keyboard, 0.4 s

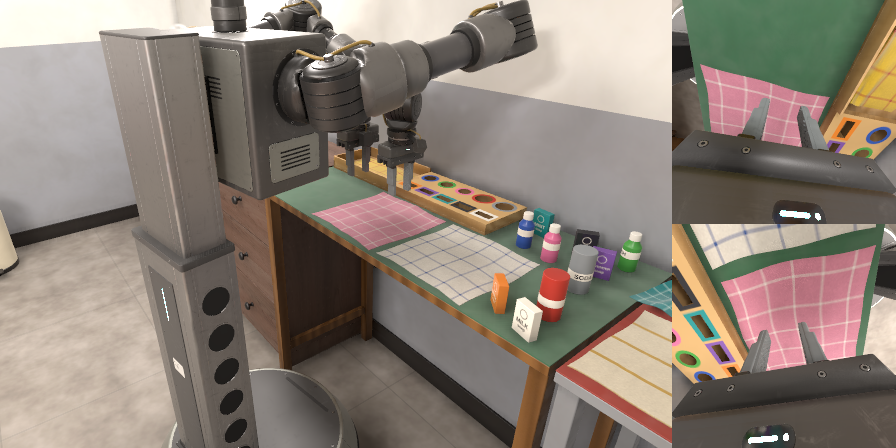R 152 452 1111, 1 100 1, -81 2 -59, 40. L 55 451 1249, 1 100 1, 81 -1 59, 40. Base. Camera 547, -1 44 90, 100 2 0

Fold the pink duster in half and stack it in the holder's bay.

R> d2 f49 s37 j1 L> d4 f49 s36
